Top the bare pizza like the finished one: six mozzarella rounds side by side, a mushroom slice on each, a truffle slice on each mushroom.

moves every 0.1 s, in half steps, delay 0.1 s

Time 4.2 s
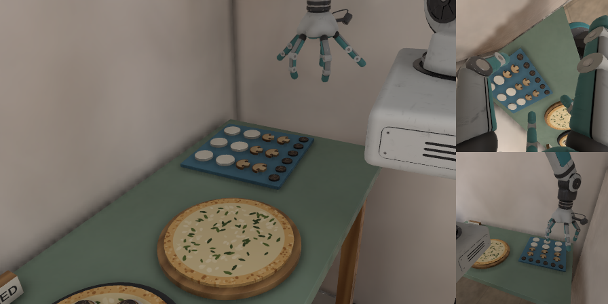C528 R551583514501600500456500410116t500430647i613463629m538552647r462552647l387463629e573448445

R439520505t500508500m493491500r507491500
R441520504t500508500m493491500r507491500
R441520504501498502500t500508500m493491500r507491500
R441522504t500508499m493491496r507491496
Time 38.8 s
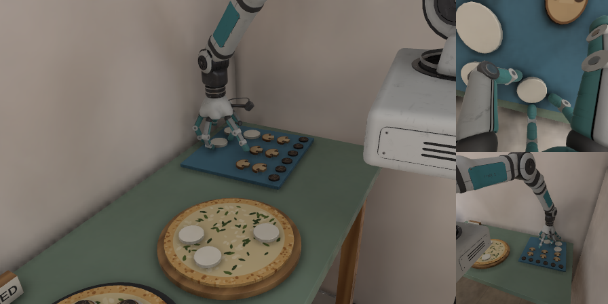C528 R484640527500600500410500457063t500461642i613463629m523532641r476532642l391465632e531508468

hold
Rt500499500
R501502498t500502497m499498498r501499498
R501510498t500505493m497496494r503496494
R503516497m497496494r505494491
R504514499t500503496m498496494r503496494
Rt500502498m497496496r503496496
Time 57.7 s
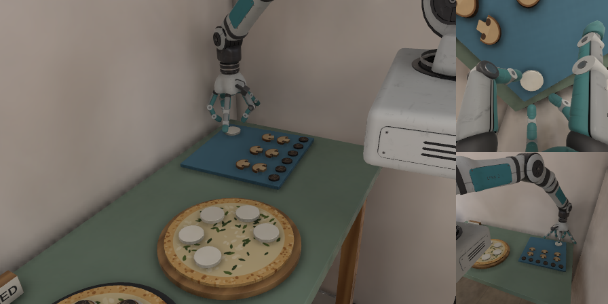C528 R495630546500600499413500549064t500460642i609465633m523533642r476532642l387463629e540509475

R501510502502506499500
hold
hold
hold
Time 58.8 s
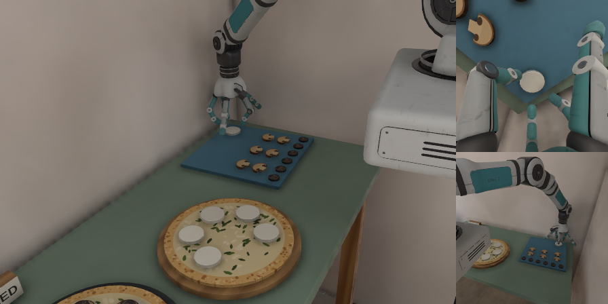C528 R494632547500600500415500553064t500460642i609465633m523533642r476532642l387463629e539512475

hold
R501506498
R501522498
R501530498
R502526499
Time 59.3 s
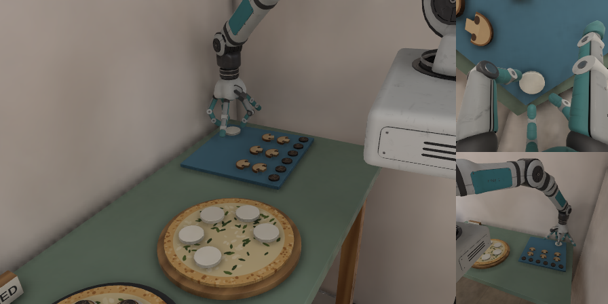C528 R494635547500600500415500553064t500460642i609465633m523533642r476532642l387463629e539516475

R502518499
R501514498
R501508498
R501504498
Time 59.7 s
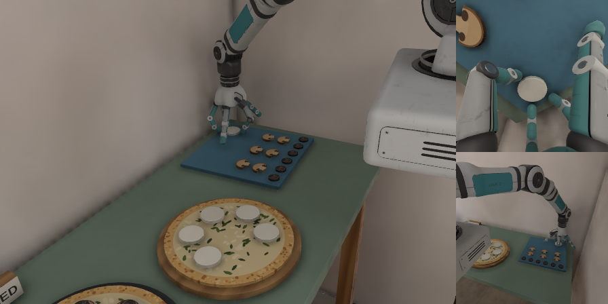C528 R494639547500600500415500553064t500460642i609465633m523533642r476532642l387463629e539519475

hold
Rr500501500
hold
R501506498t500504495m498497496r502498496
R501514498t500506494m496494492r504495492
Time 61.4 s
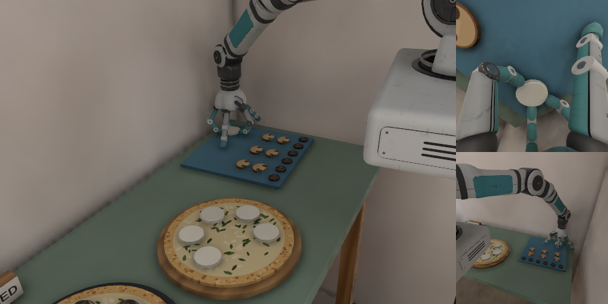C528 R494642547500600500415500553048t500467634i607466635m519526633r481525633l392465633e539521476

R501482498i502499498l503501502
R501478498
R502472499l502501501
R501470498
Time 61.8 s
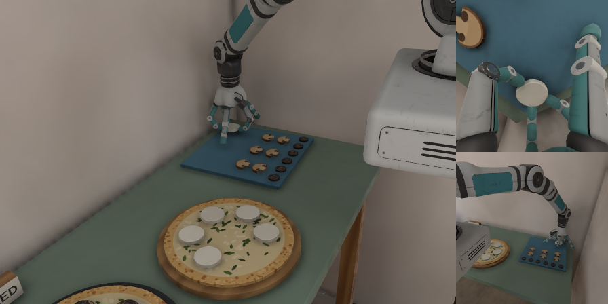C528 R494638547500600500415500553048t500467634i606466635m519526633r481525633l395466635e539517475

R501476498
hold
Rl500500501
hold
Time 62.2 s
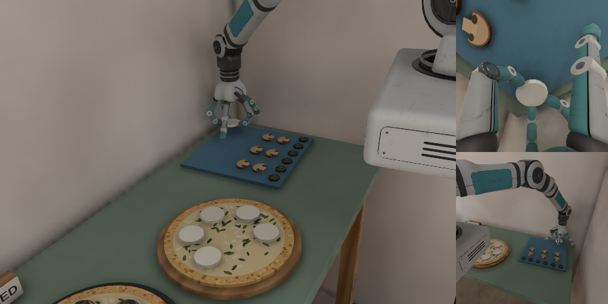C528 R494635547500600500415500553048t500467634i606466635m519526633r482525633l394466635e539514475

hold
R502486493500502500500l499499499
R504476484500504500500l498499498
R507470467500506500500
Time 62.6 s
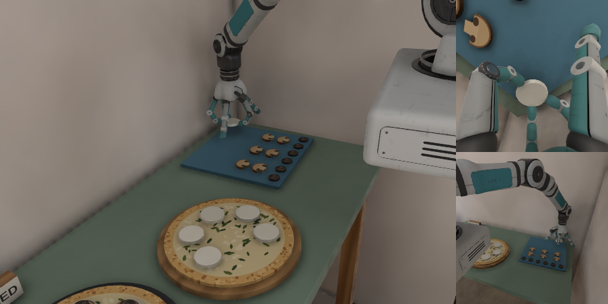C528 R494633546500600500416500554048t500467634i606466635m519526633r482525633l393465635e539513475

R510474447500508500500
R513476426500508500500
R515480411500508500500
R513484399500508500500
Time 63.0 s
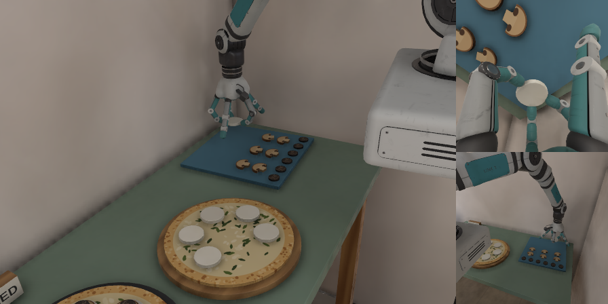C528 R497628531500600500420500560048t500467634i606466635m519526633r482525633l394465635e539494470

R514488392500508500500
R515490390498508501500
R515492390498508499500
R511494389498510499500
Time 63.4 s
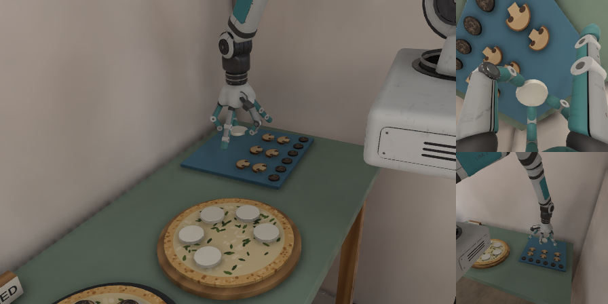C528 R500626510500600500423499564048t500467634i606466635m519526633r482525633l394465636e538483463

R509496390500510500500
R511496389500508500500
R511496389498508501500
R509498390498508501500
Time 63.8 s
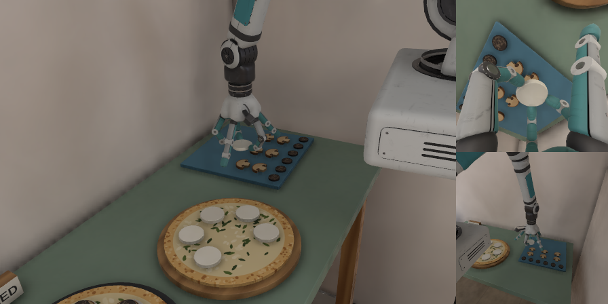C528 R502625483500600501428499570048t500467634i606466635m519526633r482525633l394465636e535471451

R507500390498508501500
R505500391500508500500
R505500391500508500500
R505500391498508501500
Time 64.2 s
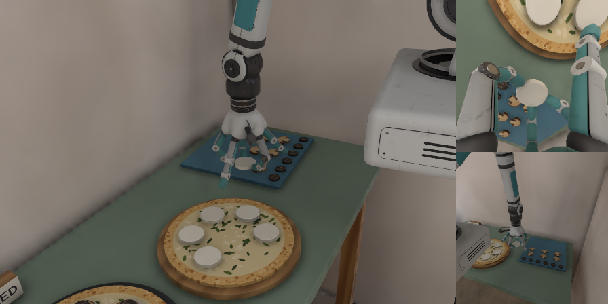C528 R502626462500600501432499574048t500467634i606466635m519526633r482525633l394465636e531468442

R503502391498510501500
R503504391498508501500
R502506389498508499500
R501508392498508501500
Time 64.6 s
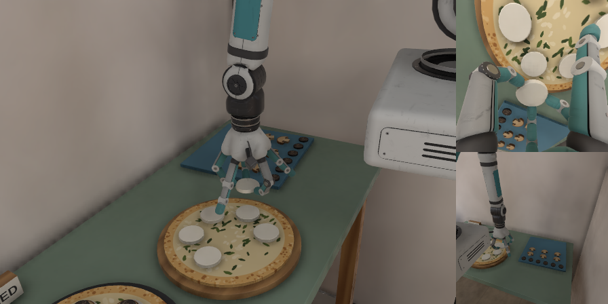C528 R503627435500600500438500579048t500467634i606466635m519526633r482525633l394465636e524465426

R499510392500508500500
R499514392500508500500
R498518395498510501500
R496522410498510501500
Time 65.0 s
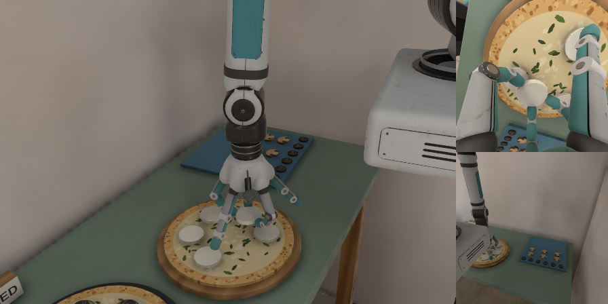C528 R502629414500600501442500582048t500467634i606466635m519526633r482525633l394465636e520466413

R495526429498508501500
R495528452500508500500
R498526471500506500500
R498520486501504502500
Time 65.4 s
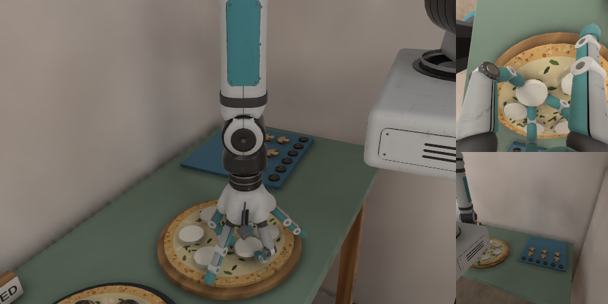C528 R501636399500600500448500585048t500467634i606466635m519526633r482525633l394465636e514471401

R500514494
R501508498500502500500
R502504499
R501502502
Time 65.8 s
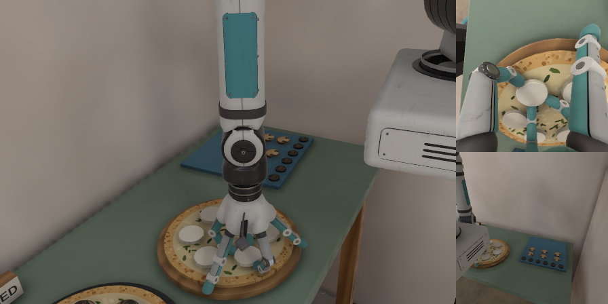C528 R501639398500600500449500586048t500467634i606466635m519526633r482525633l394465636e512475398

hold
hold
R502494501i504499497l496499497
R502490501t500501501m500500502r500500502
R502486501t500497506m502504506r497504506l496499497
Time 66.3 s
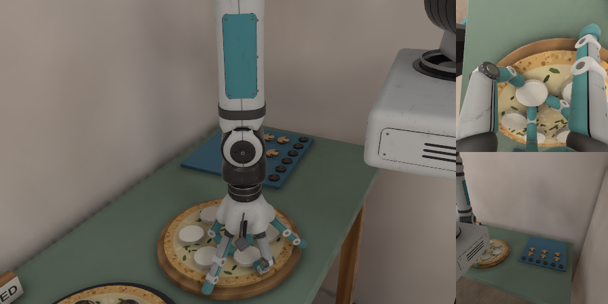C528 R501639398500600500449500586048t500467634i606465635m519526633r482525633l394465635e512475399

R502482501500502500500t500495506i504498496m504506508r496507508l495499496
R504472505500510500500t500494505i504499496m504505506r496506506l496499496
R504462513500520500500i503499497
R503458534500526500500
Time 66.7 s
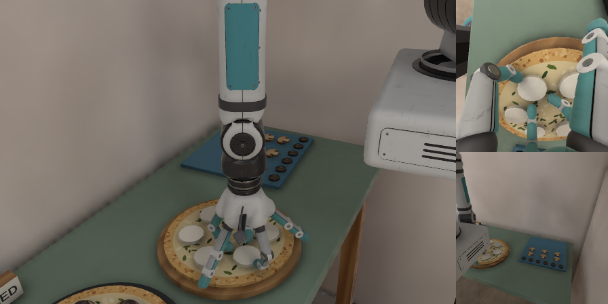C528 R501635398500600500452500588061t500462640i611464631m523531641r478531641l389464631e514471399

R503458557500530500500
R504464580500532500500
R501474593500532500500
R501482599500532500500
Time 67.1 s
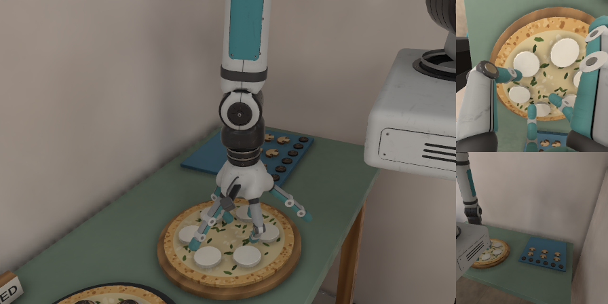C528 R501626410500600500472500596064t500460642i613463629m524532642r477532642l387464629e521464408

R501488601502532499500
R503492601502532499500
R503494601500532500500
R502496603501532502500
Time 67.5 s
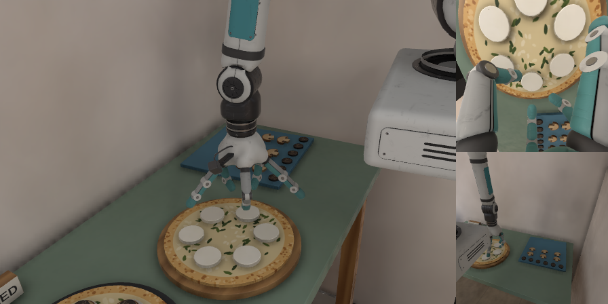C528 R501624432500600500497500600064t500460642i613463629m524532642r477532642l387464629e526463423

R504498603502532499500
R503498601502532499500
R501500599502532499500
R501504599502530499500
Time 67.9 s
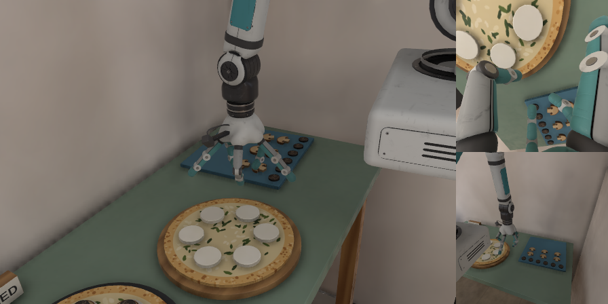C528 R501623454500600500521500598064t500460642i613463629m524532642r477532642l387464629e530465436

R501506601500530500500
R501510601501532502500
R502514597502532501500
R502520582502532499500
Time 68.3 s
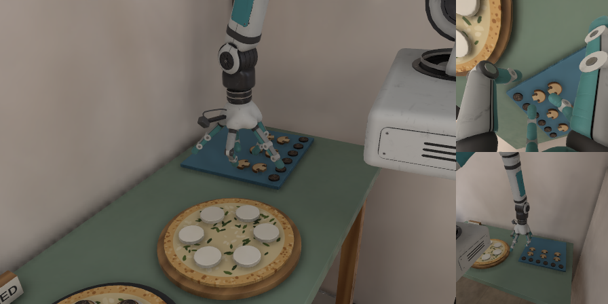C528 R500625477500600499544501590064t500460642i613463629m524532642r477532642l387464629e533470448

R502526566502530499500
R501528541502526499500
R502526520500520500500
R502518508500512500500
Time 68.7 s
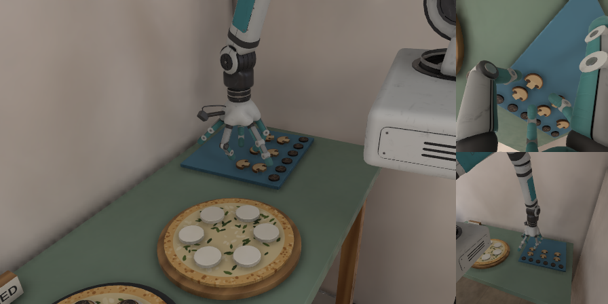C528 R500631492500600500564500577064t500460642i613463629m524532642r477532642l387464629e534480457

R502508501502506501500
R502502499
R501500498500500500500
hold
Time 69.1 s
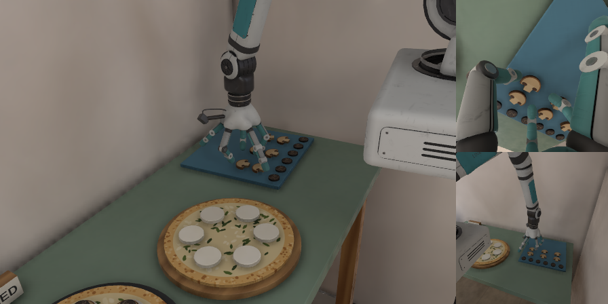C528 R501633493500600500568500574064t500460642i613463629m524532642r477532642l387464629e533481457

hold
R504504499t500503498m498499498r501499498
R504512499t500506494m497496494r503496494
R504520499m497496494
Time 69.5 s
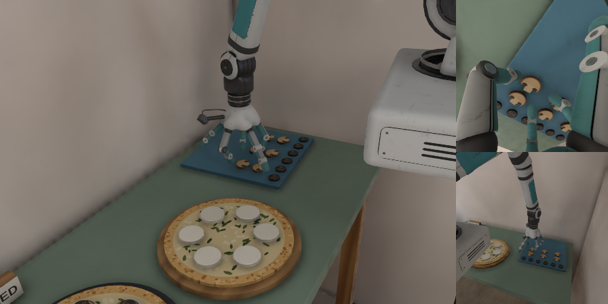C528 R501634492500600500568500574061t500462640i613463629m523531640r477531640l387464629e533482458

R504524499t500503495m497496494r503496494
R502526499t500502497
R502524499
R502518499t500502499
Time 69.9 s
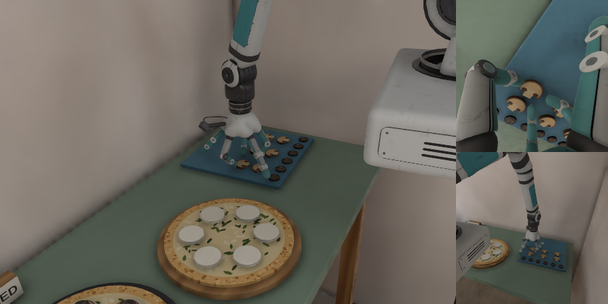C528 R501639492500600500568500574050t500467634i613463629m519527634r481526634l387464629e532485459

R502514499t500499503i498501502m499498499r501499499l503501502
R502508499t500499501i501500500m500500499r500500499l500500501
Rt500499501
Rt500500499
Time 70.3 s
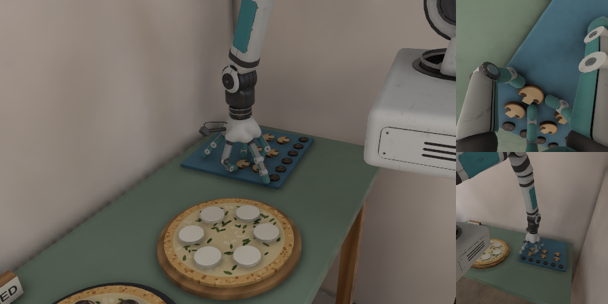C528 R501642492500600500568500574047t500468633i612464630m519525633r481526633l389464630e531488460

hold
Rt500501500m499499500r501499500
Rt500504501m497496501r503496501
Rt500507501m495493501r505493501
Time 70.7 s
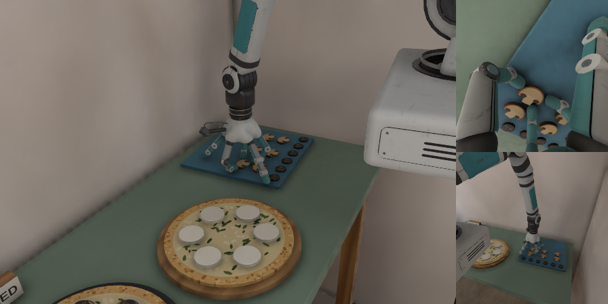C528 R501643492500600500568500574047t500469632i612464630m519525632r481525632l387464629e531488460

Rt500510501m494491501r506491501
Rt500506500m497496500r503496500
Rt500500499m497496500r503496500
Rt500501499i500500499m499498499r501499499l501500501
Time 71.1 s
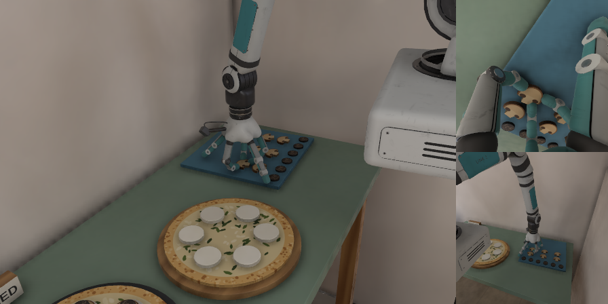C528 R501642493500600500568500574032t500476633i612464630m514520633r486519633l387464629e531488460

Ri499500500l502500502
Ri499500500l503501503
Rl503501503
Ri502499498
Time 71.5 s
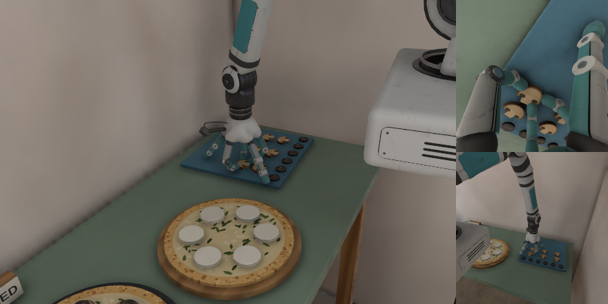C528 R501642493500600500568500574032t500475633i608465634m514520633r487519633l389464631e531488460

hold
Rl500500499
R503502497
R503500497
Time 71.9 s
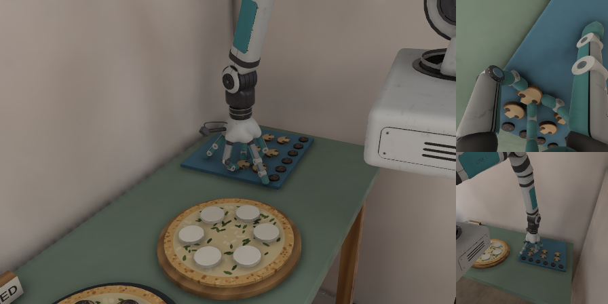C528 R501642493500600500568500574032t500475633i608465634m514520633r487519633l391465633e531488460

hold
R502498499
hold
R502496499
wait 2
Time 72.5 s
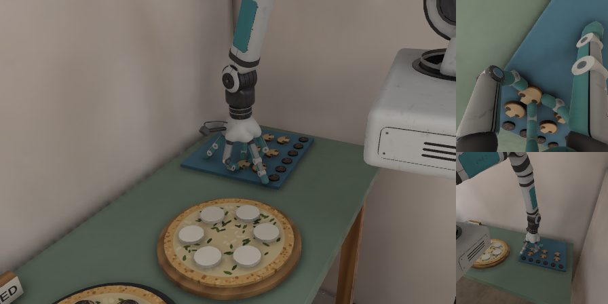C528 R501642492500600500568500574032t500475633i608465634m514520633r487519633l394465635e531487460

R501496498
hold
R502496499
hold
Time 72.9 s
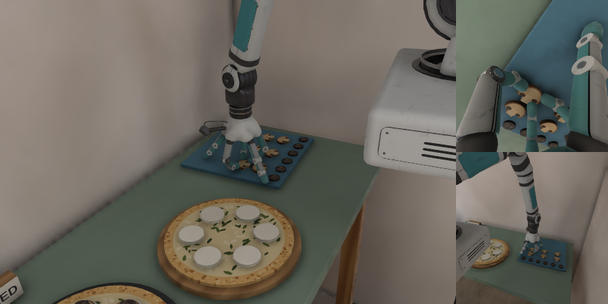C528 R501641492500600500568500574031t500476633i608465634m514519633r487518633l394466635e531487460

R502496499
hold
R502496499
R502496499
R502494499
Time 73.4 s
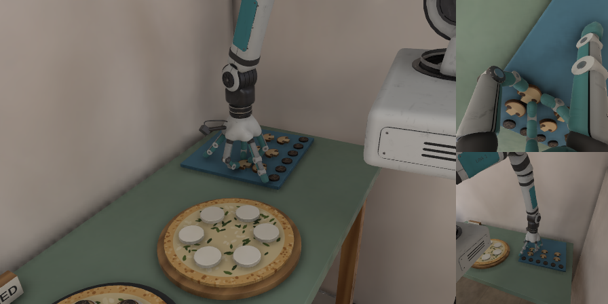C528 R501641492500600500568500574030t500476633i608465634m514519633r487518632l394466635e531487460

R502494499
R502490499
R501486498
R501480498
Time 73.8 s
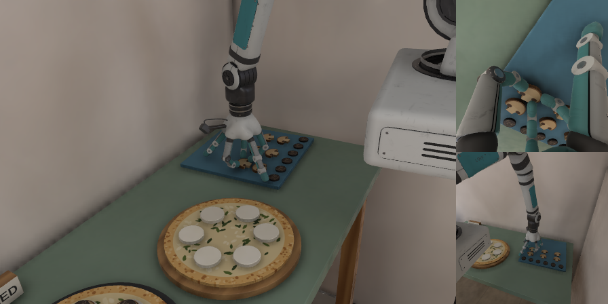C528 R501640492500600500568500574030t500476633i608465634m514519633r487518632l394466635e532485459

R500476500
hold
R502494499t500503500i505498495m498498500r502498500l493498494
Rt500501500m499500500r500499500
